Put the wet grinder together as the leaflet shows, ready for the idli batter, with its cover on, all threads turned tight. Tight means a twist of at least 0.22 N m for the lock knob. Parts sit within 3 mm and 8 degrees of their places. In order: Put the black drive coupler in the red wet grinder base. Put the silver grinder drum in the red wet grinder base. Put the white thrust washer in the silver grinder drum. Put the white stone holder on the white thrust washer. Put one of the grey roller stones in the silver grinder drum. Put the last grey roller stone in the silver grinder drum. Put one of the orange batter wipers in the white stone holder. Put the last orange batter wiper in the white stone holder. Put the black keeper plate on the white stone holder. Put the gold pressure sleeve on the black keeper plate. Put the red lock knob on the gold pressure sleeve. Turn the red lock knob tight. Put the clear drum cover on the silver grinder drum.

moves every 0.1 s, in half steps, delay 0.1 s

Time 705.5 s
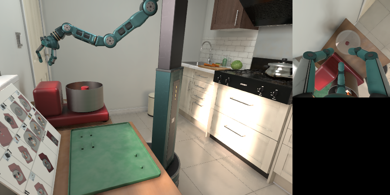C518 R343538522471595492580529553046t500469653i526515652m473516652e437501553

R497502496
R500500500499500502500
hold
hold
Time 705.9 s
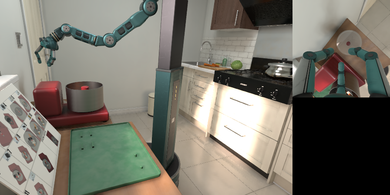C518 R343539521470595491580530553046t500469653i526515652m473516652e437501553

hold
R499500502
hold
R499500502
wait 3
R500502500
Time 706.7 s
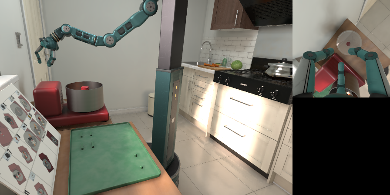C518 R343539521470595491580530553046t500469653i526515652m473516652e437501553

R500512500e500512500
R500524500e500526500
R500536500e500538500
R500544500e500542500
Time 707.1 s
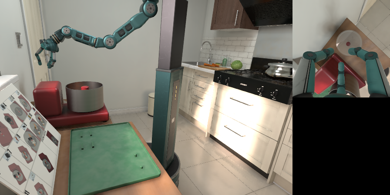C518 R343543521470595491580530553046t500469653i526515652m473516652e437506553

R500554500e502544501
R500550500e502544501
R500546500e500544500
R500542500e500544500
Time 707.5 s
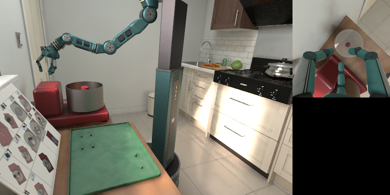C518 R343554521470595491580530553046t500469653i526515652m473516652e437515553

R502544501e500544500
R500540500e500542500
R500542500e500542500
R500542500e500542500
